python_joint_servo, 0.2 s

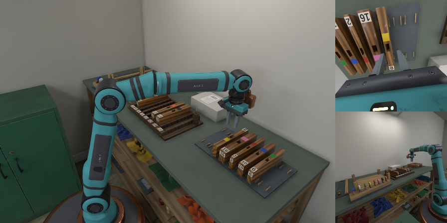R joints 22 10 82 0 88 -30, 713 -258 1012, 0 0 -100, -14 99 0, 33. Base. Camera -12 -847 1610, 45 73 -51, 85 -53 -1
arm.servo_j([0.376, 0.177, 1.436, 0.002, 1.528, -0.515])
arm.gripper.move(0.033)
base.move(0.000, 0.000, 0.000)

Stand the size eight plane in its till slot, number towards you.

arm.servo_j([0.391, 0.185, 1.476, 0.005, 1.472, -0.457])
